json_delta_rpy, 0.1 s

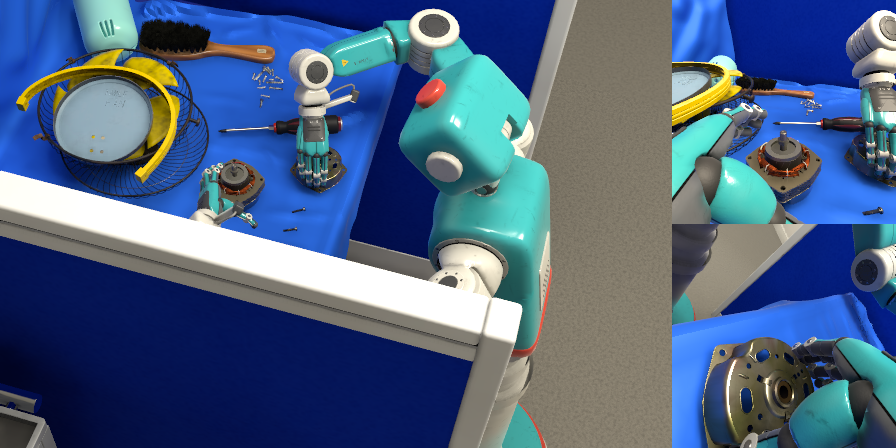R 346 -137 24, -2 -2 -100, -33 94 -1, 63, tips 10 -7 81, 13 70 81, 3 69 83, -8 69 81, -18 65 69. L 429 14 96, -53 -65 -54, -71 69 -13, 63, tips 10 25 70, 14 -88 70, 3 -88 71, -8 -88 68, -20 -83 54. Camera 67 981 1457, 12 -57 -81, -96 -27 4

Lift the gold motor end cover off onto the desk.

{"right": {"position": {"x": -0.3, "y": 0.5, "z": -0.5}, "grip": 0.81}, "left": {"position": {"x": -3.4, "y": 7.2, "z": 4.2}}}
